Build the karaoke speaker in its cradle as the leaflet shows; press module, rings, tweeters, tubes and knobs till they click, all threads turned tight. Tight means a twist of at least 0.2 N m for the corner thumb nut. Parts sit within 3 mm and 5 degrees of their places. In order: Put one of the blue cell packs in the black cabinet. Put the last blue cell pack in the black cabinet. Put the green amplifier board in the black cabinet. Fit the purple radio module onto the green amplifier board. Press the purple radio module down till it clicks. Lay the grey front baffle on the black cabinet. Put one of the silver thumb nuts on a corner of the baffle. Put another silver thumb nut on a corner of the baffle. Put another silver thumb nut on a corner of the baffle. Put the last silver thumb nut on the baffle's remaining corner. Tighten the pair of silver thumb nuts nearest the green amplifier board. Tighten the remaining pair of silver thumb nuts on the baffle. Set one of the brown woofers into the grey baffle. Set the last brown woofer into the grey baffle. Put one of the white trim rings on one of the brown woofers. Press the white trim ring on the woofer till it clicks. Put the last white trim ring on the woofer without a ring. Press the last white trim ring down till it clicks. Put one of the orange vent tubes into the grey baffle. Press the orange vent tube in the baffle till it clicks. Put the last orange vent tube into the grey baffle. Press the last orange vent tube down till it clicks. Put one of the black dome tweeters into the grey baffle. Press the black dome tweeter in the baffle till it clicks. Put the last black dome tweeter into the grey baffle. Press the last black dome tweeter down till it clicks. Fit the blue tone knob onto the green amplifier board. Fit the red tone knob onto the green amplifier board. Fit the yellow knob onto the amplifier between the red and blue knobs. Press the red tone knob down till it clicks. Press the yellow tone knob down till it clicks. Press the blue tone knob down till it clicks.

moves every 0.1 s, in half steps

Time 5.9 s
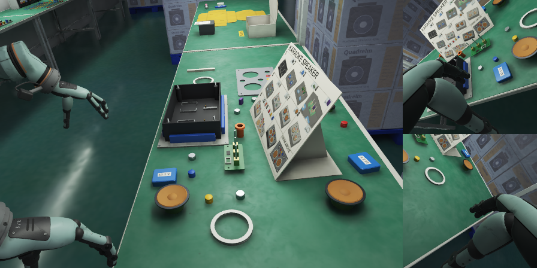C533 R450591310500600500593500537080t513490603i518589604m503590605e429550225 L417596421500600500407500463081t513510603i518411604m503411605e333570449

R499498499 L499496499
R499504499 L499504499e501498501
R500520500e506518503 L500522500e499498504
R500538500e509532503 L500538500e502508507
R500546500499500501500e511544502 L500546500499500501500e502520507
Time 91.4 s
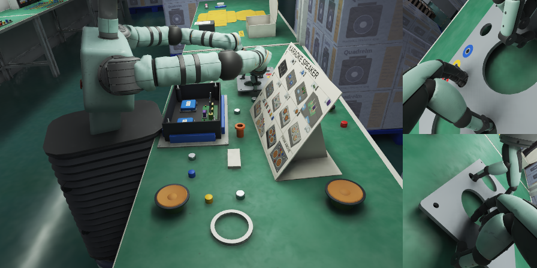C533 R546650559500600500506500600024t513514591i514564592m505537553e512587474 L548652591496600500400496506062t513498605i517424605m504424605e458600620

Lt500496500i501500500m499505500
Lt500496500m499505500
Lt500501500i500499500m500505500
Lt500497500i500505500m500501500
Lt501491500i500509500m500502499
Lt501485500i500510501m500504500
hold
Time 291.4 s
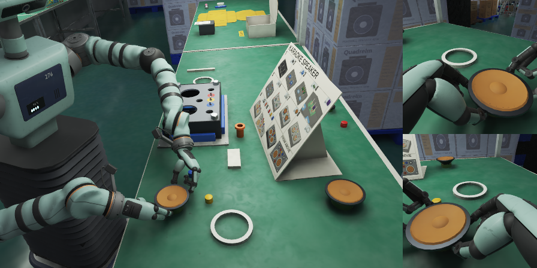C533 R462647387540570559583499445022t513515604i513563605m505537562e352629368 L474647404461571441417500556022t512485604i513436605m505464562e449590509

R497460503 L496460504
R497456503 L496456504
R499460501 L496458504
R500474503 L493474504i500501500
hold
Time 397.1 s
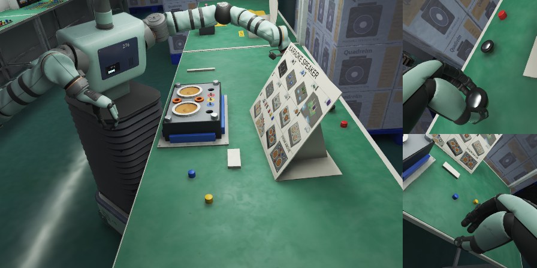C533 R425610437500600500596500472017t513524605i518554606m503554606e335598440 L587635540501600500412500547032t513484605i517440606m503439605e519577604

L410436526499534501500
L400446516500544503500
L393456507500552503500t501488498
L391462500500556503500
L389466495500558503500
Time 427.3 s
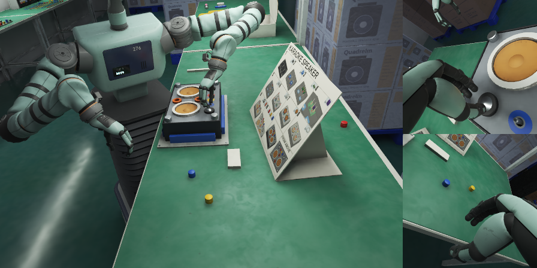C533 R435626425499600500592501460046t513510604i517568606m503569606e347613449 L496626489499600498555502583021t513477605i518444606m504444605e547573571

R607540493500480497500
R607540493500480497500
R607540493499480499500
R606538495499482499500
R602538494497482497500
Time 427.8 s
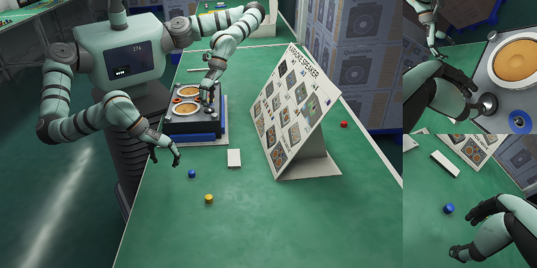C533 R465638423499600501598501478046t513510604i517568606m503569606e375617449 L496626489499600498555502583021t513477605i518444606m504444605e547573571

R586532496497484497500
R562522498499488499500
R535512497
R511504500500498497500
hold
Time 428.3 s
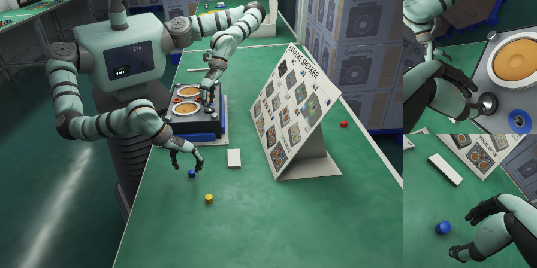C533 R478643422499600500599501486046t513510604i517568606m503569606e390616452 L496626489499600498555502583021t513477605i518444606m504444605e547573571

hold
hold
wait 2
R496496499
hold
hold
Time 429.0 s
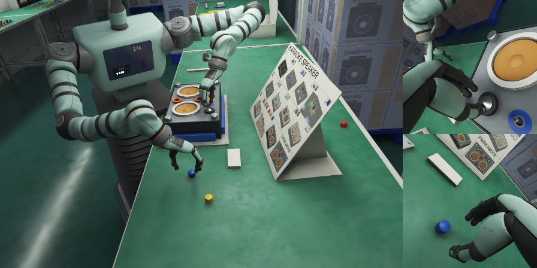C533 R477642422500600500599500486046t513510604i517568606m503569606e389616452 L496626489499600498555502583021t513477605i518444606m504444605e547573571

R499500504t500501500m500499499
R505514518t500506500i500495499m500495499 L499496501
R510528531m500495500
R508536527499498499500i500495500m500495500
R505538515t500504500i500496500m500496500
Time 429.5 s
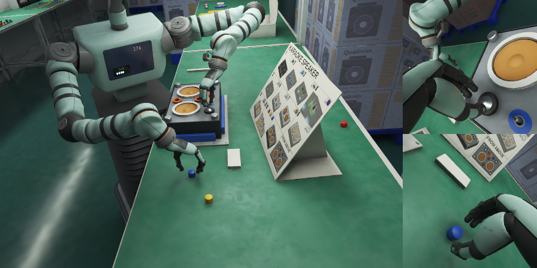C533 R479649427500600500599500486036t513515604i517564605m503564605e389620454 L496626489499600498555502583021t513477605i518444606m504444605e547573571

R502522507t500504500i500496500m500495500
Rt500504500i501495500m500495500
Rt500504500i501496500m500496500
R496496502t500504500i500496500m500495500
Rt500504500i500496500m500496500
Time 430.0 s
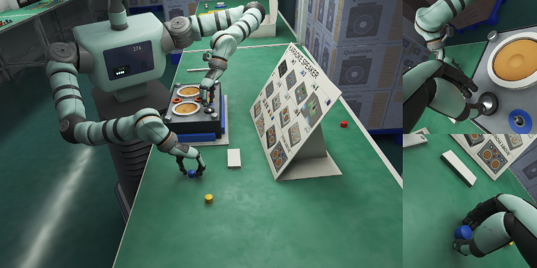C533 R480652427500600500599500487025t513520604i518558605m504558605e389622455 L496625489499600498555502583021t513477605i518444606m504444605e547573571

Rt500504500i500496500m500495500
Rt500504500i500496500m500495500
Rt500504500i500495500m500495500
Rt500501500i500499500m500500499
Rt500505498i500498499m500500499
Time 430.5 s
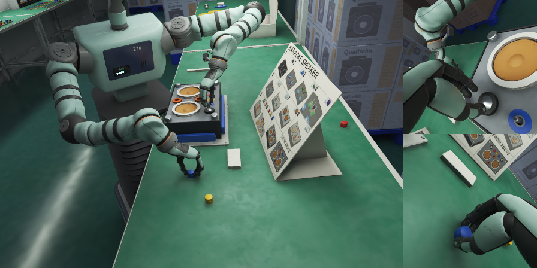C533 R480652427500600500599500487017t513523605i518553606m503552605e389622455 L496626489499600498555502583021t513477605i518444606m504444605e547573571

Rt501510497i499496498m500498499
Rt501511497i499494498m500497499
R499494501t500506499i500496499e509502505 L501496501500498500500
R499474507m500498499 L519488506500488500500
R499452516 L543476513500476500500
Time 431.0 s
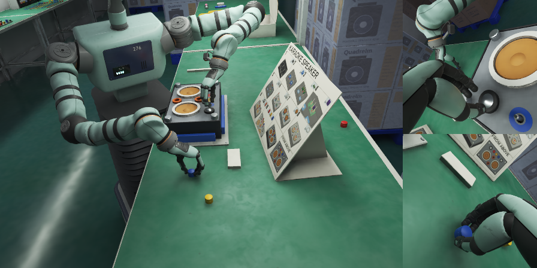C533 R480650428500600500599500487016t513524604i518553605m503553605e390622455 L498625489499600498552502586021t513477605i518444606m504444605e547572573

R506448541500496500500t500507498 L569464517501462499500
R514452570500490500500t500508498i499495499m500497500 L589458522503450500500
R520450590500488500500 L596456526503446500500
R522448600501488501500t500509498i499493498m500496499 L593456524501448499500
R522448603501486501500t501510497 L574462517501460499500
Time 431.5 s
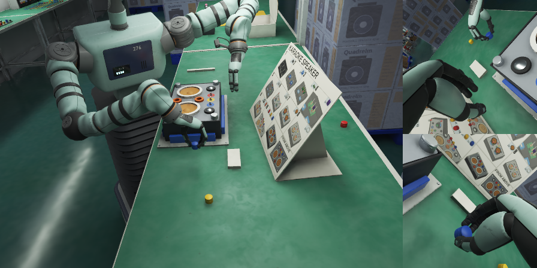C533 R484636447500600499600500495016t513525604i517553605m503553606e393618455 L522614495499600499510501600021t513477605i518444606m504444605e542563590

R522448603500486500500m501496498 L551472512501472499500
R522456605503486500500i500493498 L524486506501484499500
R522464608503484500500 L506494503
R522474611500484500500
R525482614500486500500e544474514
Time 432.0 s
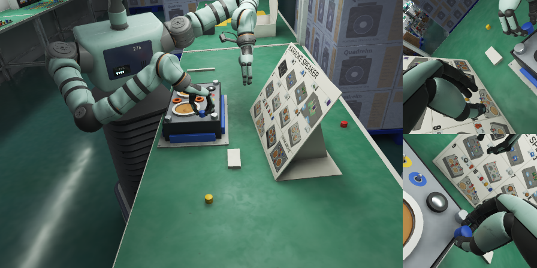C533 R491626477500600499600500509015t513525604i518553605m504552605e404613458 L529611497500600500496500600021t513477605i518444606m504444605e540561593

R524490612503486500500e540452504
R521498604503486500500e535446503
R516502580501488499500e533466512
R510502556501492499500
R504498531
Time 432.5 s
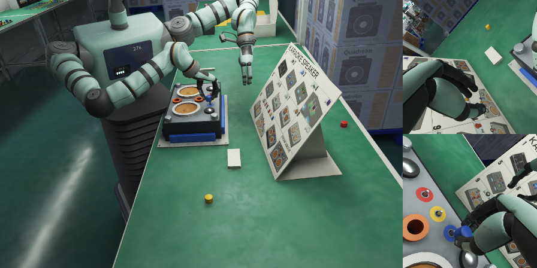C533 R497626502500600500598500520015t513525604i518553605m504552605e414603460 L529611497500600500496500600021t513477605i518444606m504444605e540562593

hold
R497498500
hold
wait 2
L496496502
hold
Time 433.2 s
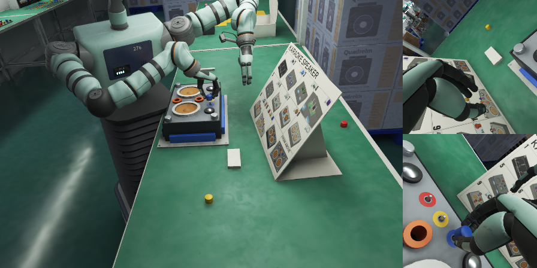C533 R497626503500600500598500520015t513525604i518553605m504552605e414604461 L529611497500600500496500600021t513477605i518444606m504444605e540562593

hold
hold
R499500499
R500504497500498497500
R500506497
R499508499
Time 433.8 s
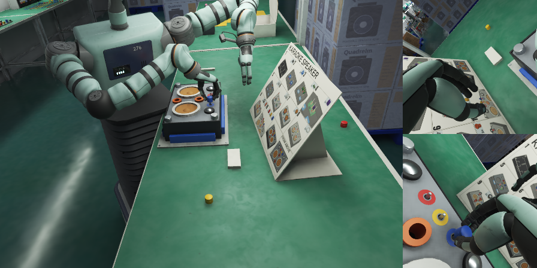C533 R497628502501600500598499521015t513525604i518553605m504552605e413605461 L529611497500600500496500600021t513477605i518444606m504444605e540562593

R496512502
R496514502
hold
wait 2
Lt500501500i500499500m500501499
Lt500508501i499491501m500507495
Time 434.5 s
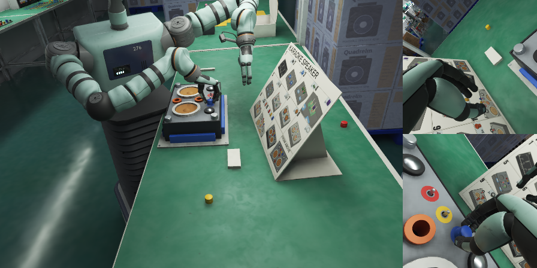C533 R497630502501600500598499521015t513524604i518553605m504552605e413607461 L529611497500600500496500600021t513477605i518444606m504444605e540562593

Lt499519501i497479501m501518480
Lt500528499i496472499m501518467
Lt500525498i496477497m502510467
Lm501502479
Lt500507498m500500491
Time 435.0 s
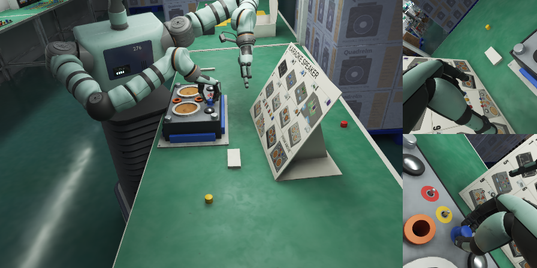C533 R497630502501600500598499521015t513524604i518553605m504552605e413607461 L529611497500600500496500600057t512508604i513412604m505464566e540562593

Lm500500496
hold
Rt500505499i500497499m500498499 L505488494500502500500t500491501i499505501
Rt500501500i500499500m500499500 L519474482500506500500t500485501i499511501
Rt500499500i500501500m500501500 L537460469500512500500t500485501i500511501
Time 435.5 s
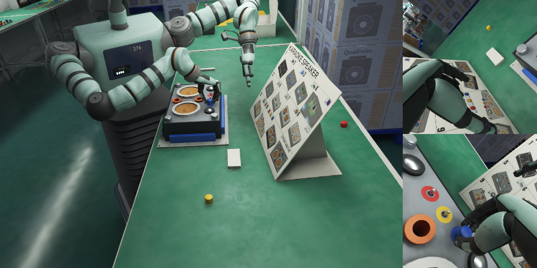C533 R497630502501600500598499521016t513524604i518553605m504553605e413607461 L531609495499600500498500600049t513502604i512417605m505464562e541562591

Rt500499500i500502500m500502500 L557446457500516500500t500488500i500512500
Rt500498500i500502500m500503500 L569436452500516500500t500494500i500512500
Rt500497500i500503500m500503500 L576434451500516500500t500494500i500506500
Rt500493500i500508500m500508500 L582436453499512501500t500495500i500505500e510508425
Rt500495500 L586440457499506501500t500495500i500505500
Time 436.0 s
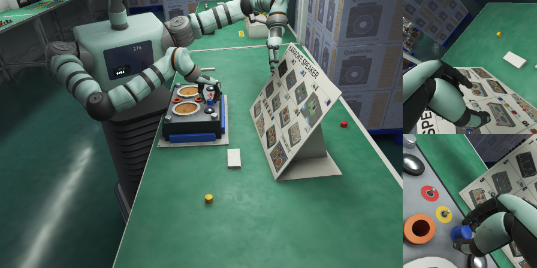C533 R497630502501600500598499521025t513520605i518558605m504558605e413607461 L552593482497600501513500599029t513489605i513432605m505464562e545565575

R497492503 L594446464500500503500t501481497i502520497m500500498
R499480501 L600454472500494506500t501500500i500502500m500499500
R497472500t500499500 L604466485500484508500t500504500i500495500m500500501
R497472500 L606480501500472508500i499491501m500500501
R496478502 L604498520500458511500
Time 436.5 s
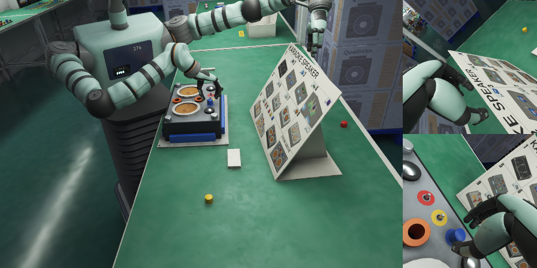C533 R497626502501600500598499521034t513516604i518563605m504563605e414604461 L580583476488599500503501600023t513486604i513435605m505464562e543564551

L598516539500446514500
L590532556498440514500
L582546568495434514500
L572556575492430514500
L561562579491430513500e526526609
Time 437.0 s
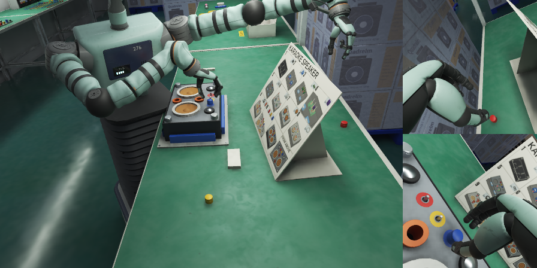C533 R497625502501600500598499521034t513516604i518563605m504563605e414603460 L604594490476596486448500586025t513487604i513434605m505464562e545569558

L552564579488432513500e511516603
L548568578486432512500e503512588
L546574568485432510500e498510567
L543582557481434509500e497508547
L537588540480442506500
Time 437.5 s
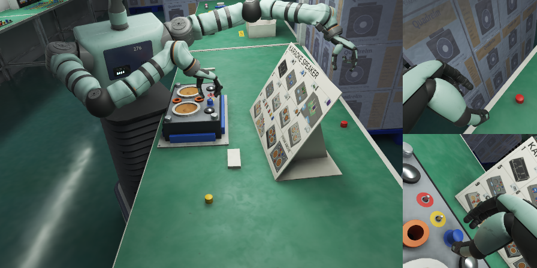C533 R497625502501600500598499521034t513516604i518563605m504563605e413603460 L618615509483589458407500537025t513487604i513434605m505464562e546572582

R499496501 L526586516482454505500
L509584481485470502500
L494574448489488500500
L482560423492506500500
L473548415494518500500
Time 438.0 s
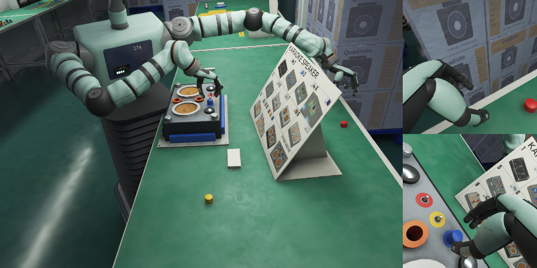C533 R497625502501600500598499521034t513516604i518563605m504563605e414603460 L621638501490583445401500517025t513487604i513434605m505464562e547581576

L470532420497522500500
L474518440499520499500
L482508464499514499500
L490500485
hold
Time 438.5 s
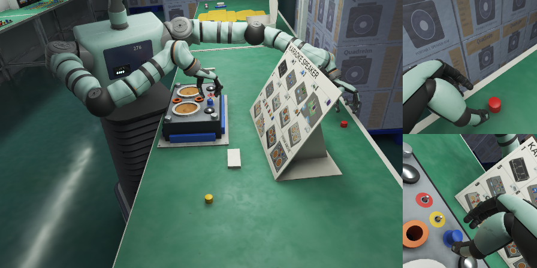C533 R497625502501600500598499521034t513516604i518563605m504563605e414603460 L616644486482582445405500531025t513487604i513434605m505464562e547591565

hold
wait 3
L494492500
hold
hold
hold
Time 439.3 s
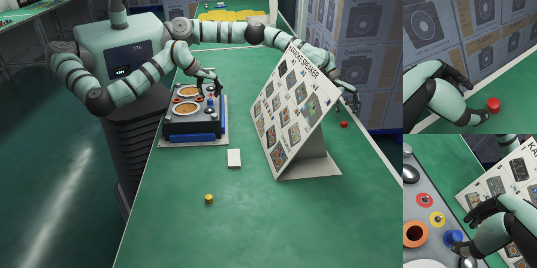C533 R497625502501600500598499521034t513516604i518563605m504563605e414603460 L616643486482582445405500531025t513487604i513434605m505464562e547590565

L488510486
L481528474
L481534471
L486530476
L490516488
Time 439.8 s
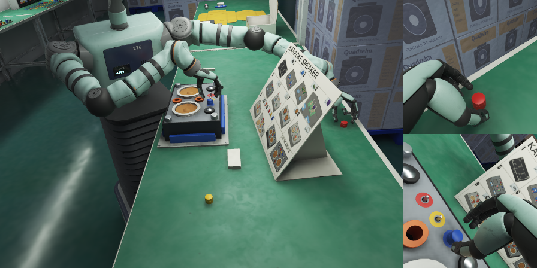C533 R497625502501600500598499521034t513516604i518563605m504563605e414603460 L613651480482582445405500531025t513487604i513434605m505464562e546595560

hold
hold
hold
Lt500497500i500503500
Lt500495500i500505500
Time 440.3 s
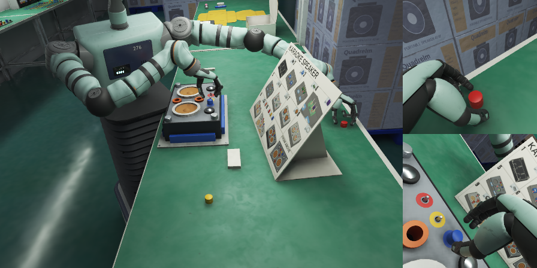C533 R497625502501600500598499521034t513516604i518563605m504563605e414603460 L613652480482582445405500531023t513485604i513436605m505464562e546596559

Li500505500
Lt500496500i500505500
Lt500496500i500505500
Li500505500
Lt500497500i500505500
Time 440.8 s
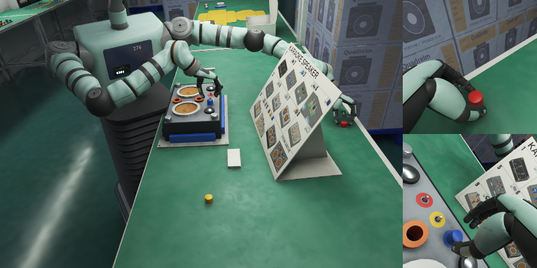C533 R497625502501600500598499521034t513516604i518563605m504563605e414603460 L613652480482582445405500531013t513480604i513443605m505464562e546596559

Lt500496500i500505500
Li500505500
Lt500501500i500502500
Lt500497499i501505498
L496496502t500492498i501508497m500500498
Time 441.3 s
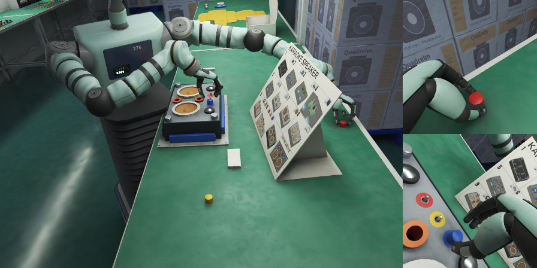C533 R497625502501600500598499521034t513516604i518563605m504563605e414603460 L613652480482582445405500531010t513479604i513448605m505464562e546596559

Lt501488497i502510497m500500497
hold
L496494502m500500497
hold
Lm500500497
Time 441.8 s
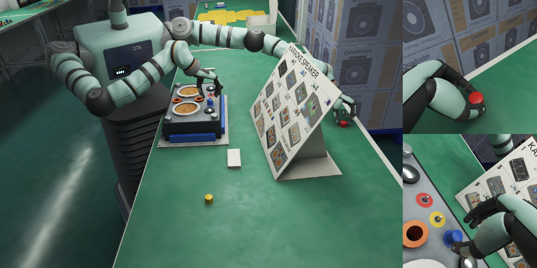C533 R497625502501600500598499521034t513516604i518563605m504563605e414603460 L613652480482582445405500531009t513477604i514448605m505463558e546596559

L496492502
L496480502
L496468502m500500498
L493464502
L494466503
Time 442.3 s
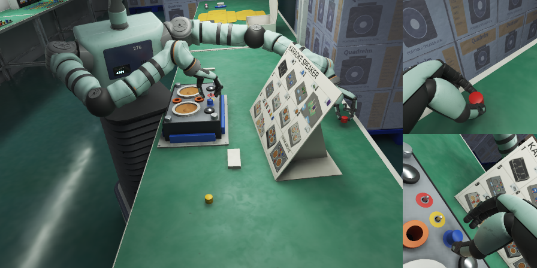C533 R497625502501600500598499521034t513516604i518563605m504563605e414603460 L613646480482582445405500531009t513477604i514448605m505463555e546593561

L494478500m500499498
L496490502
L496494502
hold
B500500501
B500497506
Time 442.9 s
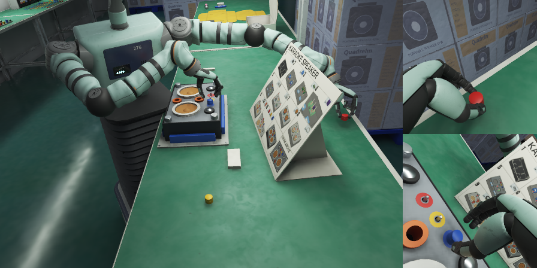C533 R497625502501600500598499521034t513516604i518563605m504563605e414603460 L613645480482582445405500531009t513477604i514448605m505462553e547591561

B500490517
B500483530
B500477541
B501472550
B501467559
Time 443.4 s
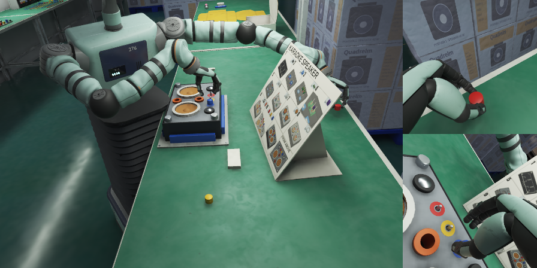C533 R496625509501600500594499533034t513516604i518563605m504563605e418603457 L614644502489582443402500518009t513477604i514448605m505462553e537591574

B501463566
B502460571
B502459574
B502459575
B502459574
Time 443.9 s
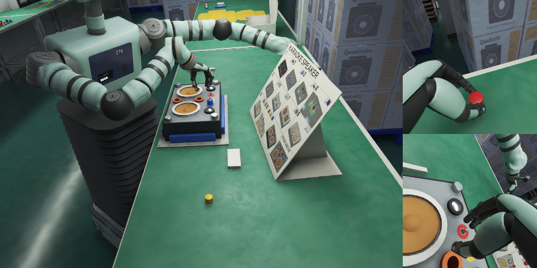C533 R490625523501600501582499557034t513516604i518563605m504563605e429603452 L605644547505582443400500491009t513477604i514448605m505462553e512591596

B502461570
Lt502490498 B502464565
B501468558
B501473549
B500479538
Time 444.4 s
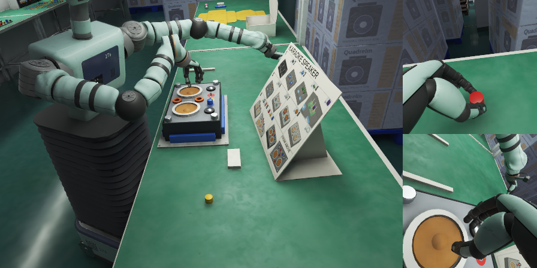C533 R482625533501600501566499575034t513516604i518563605m504563605e440603450 L588644584519582445405500468009t514477604i514448605m505462553e486591610

L497498500501500501500 B500485527
B500492514
L497496500
hold
hold
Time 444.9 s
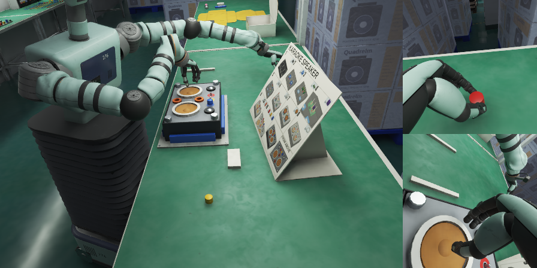C533 R480625535500600501562499578034t513516604i518563605m504563605e442603450 L583645592521582447407499463009t514477604i514448605m505462553e480591612

hold
hold
hold
hold
hold
